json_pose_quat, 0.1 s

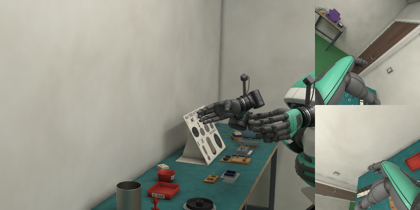R 493 26 415, 53 84 -12, 81 -54 -23, 96, tips 15 -12 123, 21 106 124, 4 106 125, -13 107 122, -28 104 102. L 440 452 466, 98 -16 -13, -15 -99 2, 96, tips 15 12 123, 21 -106 124, 4 -106 125, -13 -107 122, -28 -104 102. Base. Camera 744 1591 696, -2 -99 -16, -100 2 1
{"right": {"position": [0.493, 0.026, 0.415], "rotation": [0.385, -0.694, -0.282, -0.540], "gripper": 0.096, "thumb": [0.015, -0.012, 0.123], "index": [0.021, 0.106, 0.124], "middle": [0.004, 0.106, 0.125], "ring": [-0.013, 0.107, 0.122], "little": [-0.028, 0.104, 0.102]}, "left": {"position": [0.440, 0.452, 0.466], "rotation": [0.058, 0.751, -0.052, 0.655], "gripper": 0.096, "thumb": [0.015, 0.012, 0.123], "index": [0.021, -0.106, 0.124], "middle": [0.004, -0.106, 0.125], "ring": [-0.013, -0.107, 0.122], "little": [-0.028, -0.104, 0.102]}, "base": [0.000, 0.000, 0.000]}

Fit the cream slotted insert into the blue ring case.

{"right": {"position": [0.492, 0.021, 0.416], "rotation": [0.387, -0.693, -0.281, -0.540]}, "left": {"position": [0.440, 0.447, 0.468], "rotation": [0.056, 0.751, -0.053, 0.656]}, "base": [0.000, 0.000, 0.001]}
